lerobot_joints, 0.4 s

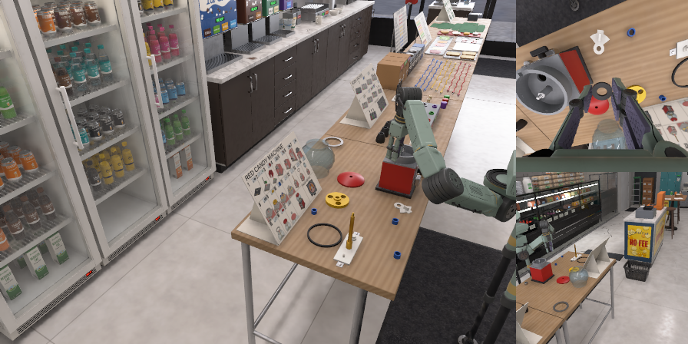R joints -58 115 53 101 57 114 141, 614 -5 240, 6 -3 -100, 33 94 -1, 32. Torso joints 566. Base. Camera 409 1404 998, 44 -73 -53, -87 -50 -3
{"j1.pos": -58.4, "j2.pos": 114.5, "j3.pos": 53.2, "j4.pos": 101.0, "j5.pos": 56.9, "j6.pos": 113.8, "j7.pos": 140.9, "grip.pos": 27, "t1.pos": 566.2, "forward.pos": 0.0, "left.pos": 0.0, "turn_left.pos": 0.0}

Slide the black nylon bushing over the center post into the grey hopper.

{"j1.pos": -45.9, "j2.pos": 114.7, "j3.pos": 51.3, "j4.pos": 101.6, "j5.pos": 55.8, "j6.pos": 112.7, "j7.pos": 154.2, "grip.pos": 17, "t1.pos": 566.5, "forward.pos": -0.2, "left.pos": 0.2, "turn_left.pos": 0.0}
